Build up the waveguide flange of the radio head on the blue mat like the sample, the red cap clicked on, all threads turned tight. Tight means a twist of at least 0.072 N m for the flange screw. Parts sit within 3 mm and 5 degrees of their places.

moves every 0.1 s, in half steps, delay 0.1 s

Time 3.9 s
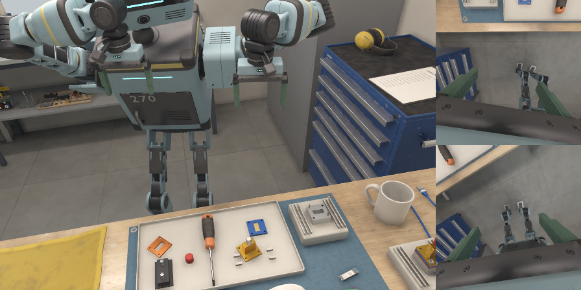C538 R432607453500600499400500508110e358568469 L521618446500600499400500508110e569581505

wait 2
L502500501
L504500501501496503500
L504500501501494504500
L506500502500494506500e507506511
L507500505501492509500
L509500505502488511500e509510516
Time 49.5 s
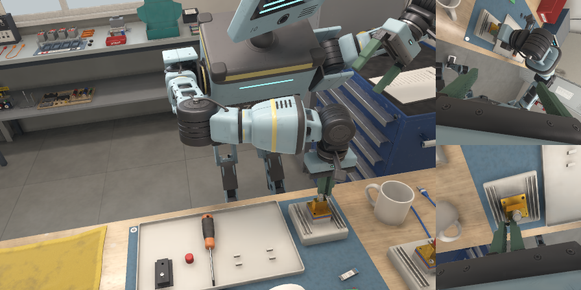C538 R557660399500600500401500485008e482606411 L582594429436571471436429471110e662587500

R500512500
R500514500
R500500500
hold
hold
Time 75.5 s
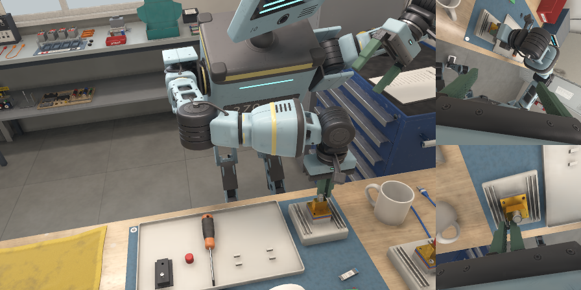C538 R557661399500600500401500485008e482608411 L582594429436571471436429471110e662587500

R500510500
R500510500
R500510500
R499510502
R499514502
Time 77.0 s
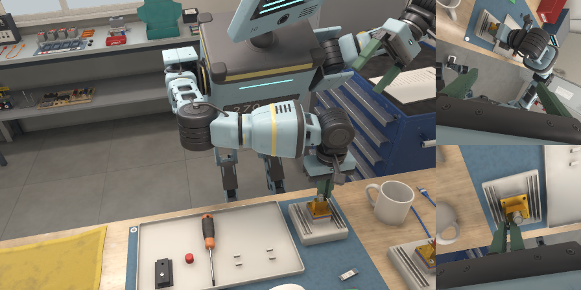C538 R557661399500600500401500485008e481609411 L582594429436571471436429471110e662587500

hold
hold
R500500500
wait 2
R497504508
R497508516
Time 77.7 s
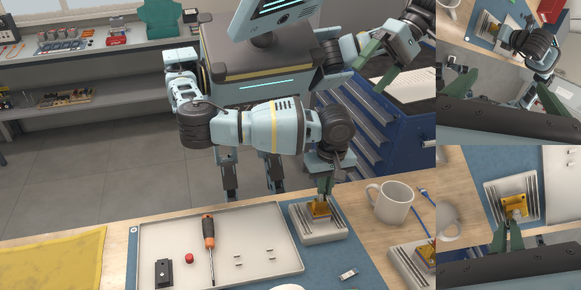C538 R557659399500600500401500485008e482608411 L582594429436571471436429471110e662587500

R497510520
R497510520
R497514514
R498518506
R500514500
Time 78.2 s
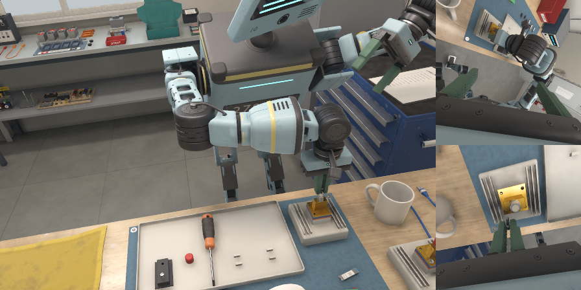C538 R557662404500600500401500485008e480609411 L582594429436571471436429471110e662587500

R501508496
R502504494
R500502494
R500500494
R501500492
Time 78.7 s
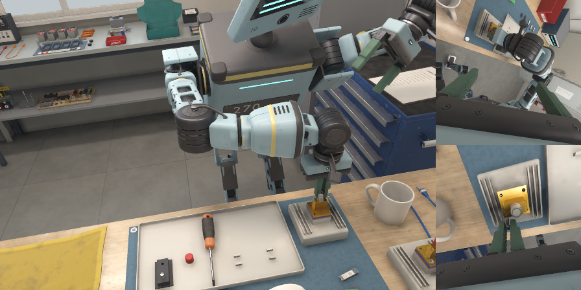C538 R557664403500600500401500485008e480610411 L582594429436571471436429471110e662587500

R501500490
R501502492
R501502496
hold
hold
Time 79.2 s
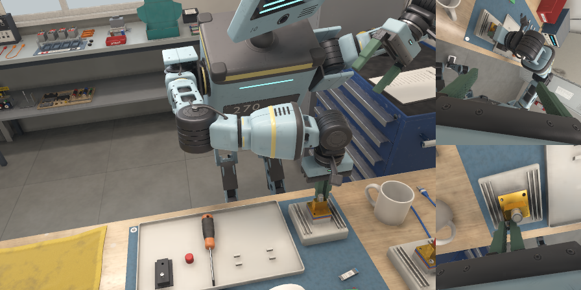C538 R557665401500600500401500485008e481610411 L582594429436571471436429471110e662587500

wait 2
R500494500
R500488500
R501488496
R501492492
R501496490
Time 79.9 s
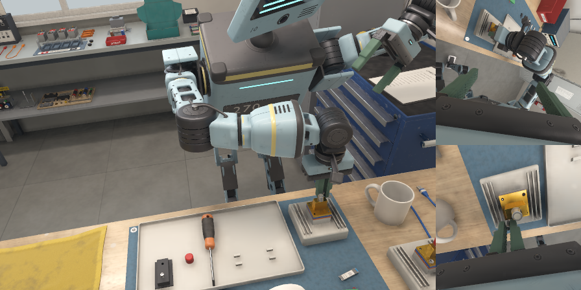C538 R557663401500600500401500485008e481609411 L582594429436571471436429471110e662587500

R501498490
R502500494
R501500498
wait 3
R500502500
R500504500
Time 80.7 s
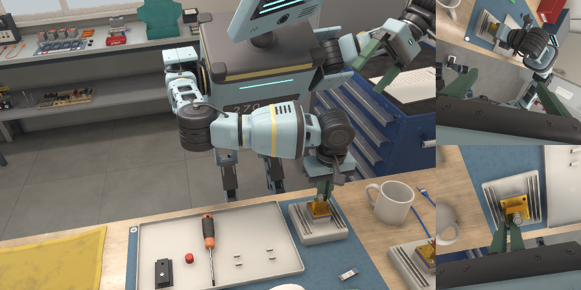C538 R557662399500600500401500485008e481609411 L582594429436571471436429471110e662587500

R500508500
R500508500
R500508500
R500508500
R500508500
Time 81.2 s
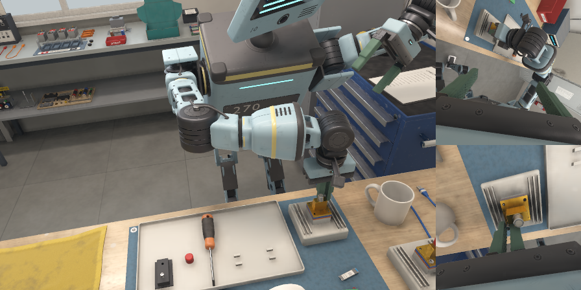C538 R557664399500600500401500485008e481610411 L582594429436571471436429471110e662587500

R500508500
R500506500
hold
hold
R500500500500500500510
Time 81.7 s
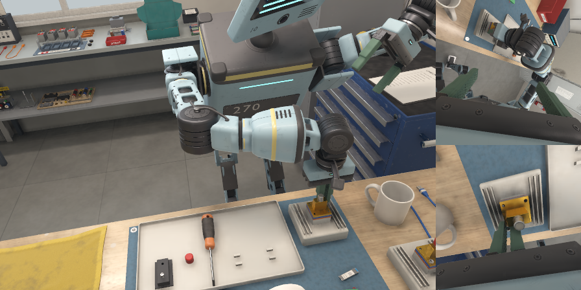C538 R557666399500600500401500485008e481611411 L582594429436571471436429471110e662587500

hold
hold
hold
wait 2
R500486500
R500468500
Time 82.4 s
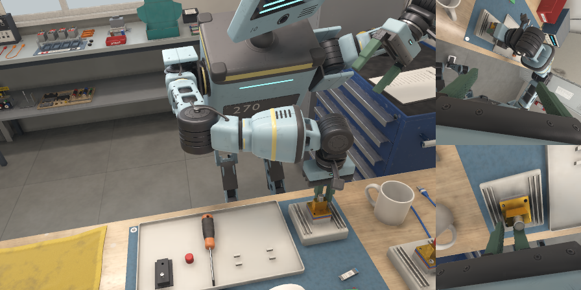C538 R557666399500600500401500485018e481611411 L582594429436571471436429471110e662587500

R500440500
R494424498500500500503
R467432486
R435460473
R413488463
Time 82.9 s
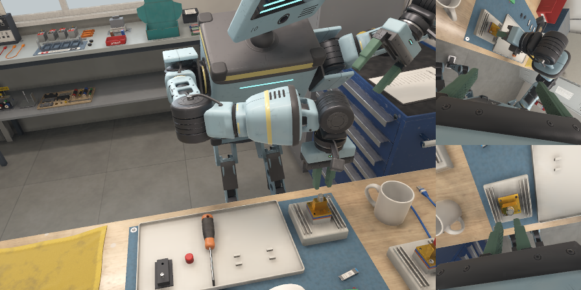C538 R553650397500600500401500485021e479604411 L583594429435570470436429471110e662587500

R404506460e413502493
R403512461e414504497
R403512461
R404514460
R404514460
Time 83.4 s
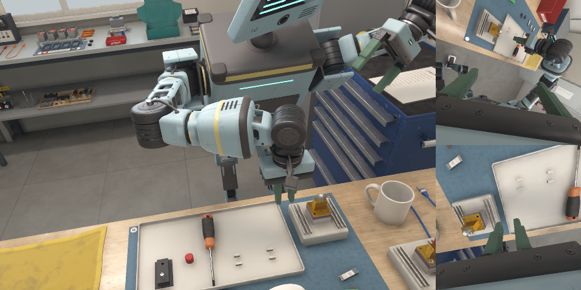C538 R527651386501600500401501485021e456604410 L582594429436571471436429471110e662587500

R403514461
R403514461
R404514460
R406514460e439506521
R404514460e443506522
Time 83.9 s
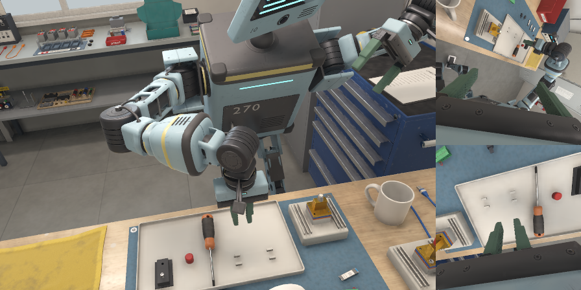C538 R501655375501600500401501485021e436609413 L582594429436571471436429471110e661587500

R404512460e447504524
R403516461
R406512460
R404514460
R406514460
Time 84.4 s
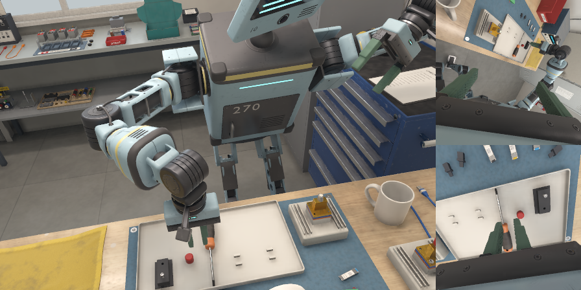C538 R475659364501600500401501485021e423611419 L582594429436571471436429471110e662587500

R409516463
R422522468
R448538479
R474550489
R491544495
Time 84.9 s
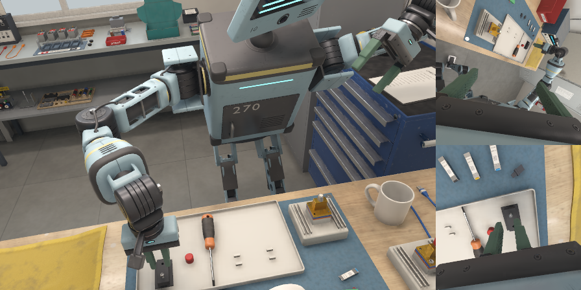C538 R455666356501600501401501485021e416614422 L582594429436571471436429471110e662587500

R498530499
R502516501
hold
hold
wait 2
R500506500
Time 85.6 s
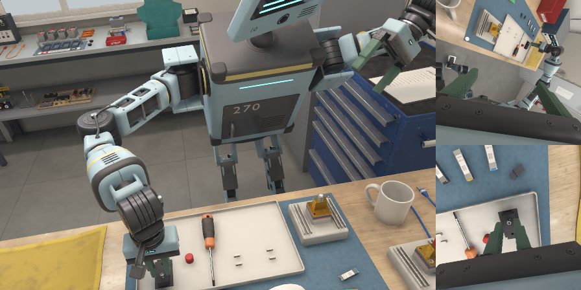C538 R455672356500600500401500485021e416617422 L582594429436571471436429471110e662587500

R500514500
R500518500
R500518500
R500516500
R500512500
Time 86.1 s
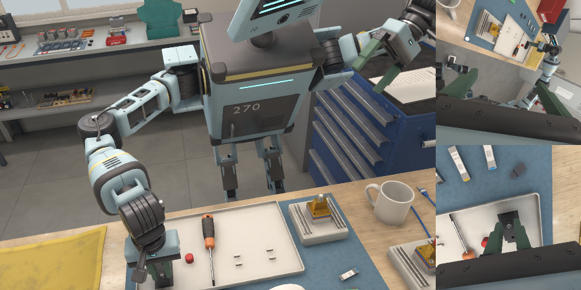C538 R455676356500600500401500485021e416619422 L582594429436571471436429471110e662587500

hold
hold
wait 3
R500500500499500502485
hold
R500500500500500500500
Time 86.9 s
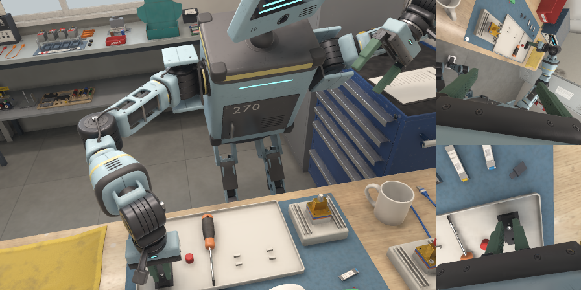C538 R455677356499600500401499485010e416619422 L582594429436571471436429471110e662587500

hold
hold
hold
R500486500
R500464500
R502432501e499468502
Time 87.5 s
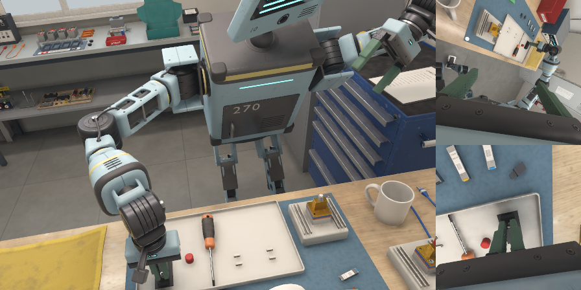C538 R455675356500600500401500485008e416619422 L582594429436571471436429471110e662587500

R508412503e504458499
R536414511
R567432522
R589458530
R601476532
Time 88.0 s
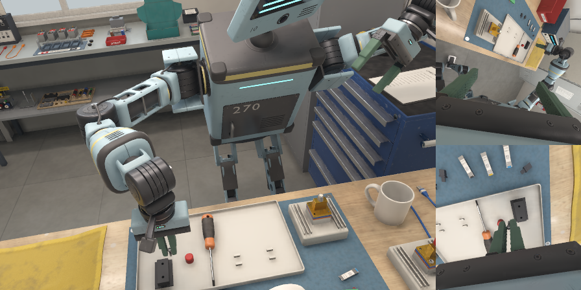C538 R465655359500600500401500485008e419610421 L582594429436571471436429471110e662587500

R605488533
R607486534e551486476
R606486536e552484478
R604486535e556486480
R604488535e562488480
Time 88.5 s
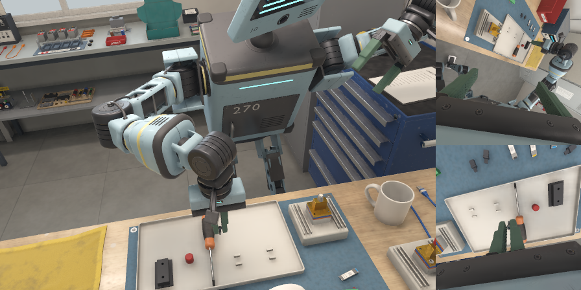C538 R493651369499600500401499485008e431607415 L582595429436571471436429471110e661587500

R607486534e571486481
R605488533
R605484533
R604486535
R605488533
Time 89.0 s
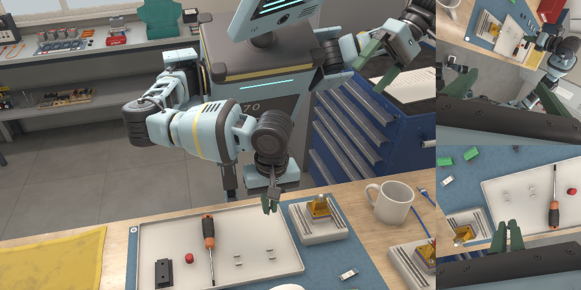C538 R522647378499600500401499485008e451603411 L582594429436571471436429471110e661587500

R605488533
R601492534
R582508527
R559528519
R529550508
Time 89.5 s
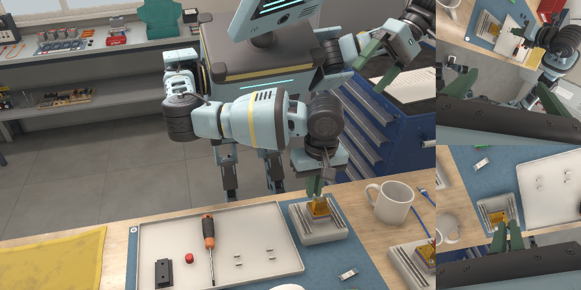C538 R548646387499600500401499485008e474602411 L582594429436571471436429471110e661587500

R509562503e501524496
R500554500
R498534499
R500516500
hold
